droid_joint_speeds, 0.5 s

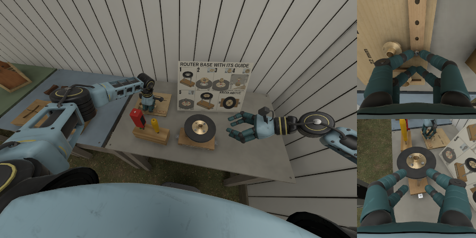R joints 25 85 -43 125 -54 43 -157, 390 -160 229, 15 81 -57, 98 -18 0, 35, tips 18 -26 130, 19 26 131, -19 25 131, -19 -25 131. L joints 69 34 -92 61 -105 73 -148, 559 281 35, -1 12 -99, -100 -2 0, 9, tips 18 13 130, 19 -12 130, -19 -7 130, -19 7 130. Torso joints 814. Base. Head 10 57. Camera 123 12 650, 53 10 -84, 17 -98 0

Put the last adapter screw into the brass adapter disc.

[0.00, 0.00, 0.00, 0.00, 0.00, 0.00, 0.00, 0.69, 0.000, 0.000, 0.000, 0.000, 0.000, 0.000, 0.000, 0.000, 0.000, 0.000, 0.000, 0.000, 0.03, 0.03, 0.01, 0.05, 0.00, 0.03, 0.01, 0.94, 0.000, 0.000, 0.000, 0.000, 0.000, 0.000, 0.000, 0.000, 0.000, 0.000, 0.000, 0.000, 0.000, 0.000, 0.000, 0.000, 0.00, 0.00]
